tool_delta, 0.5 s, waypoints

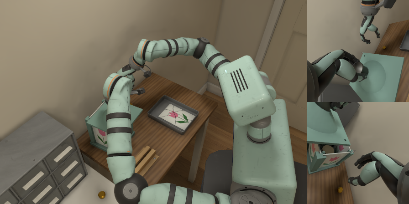R -118 784 838, 1 100 2, -100 1 -2, 38, tips 12 14 105, 20 65 105, 5 65 105. L -144 721 670, 0 100 2, 53 2 -85, 25, tips 13 -19 105, 18 -58 106, 3 -57 107. Base. Camera 990, 0 72 69, 100 0 0

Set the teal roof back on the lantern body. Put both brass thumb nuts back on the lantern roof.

R430492501499502474501t500500500i499501500m500500500 L499441513503499500485t500495499i500503499m500502499 B500500500
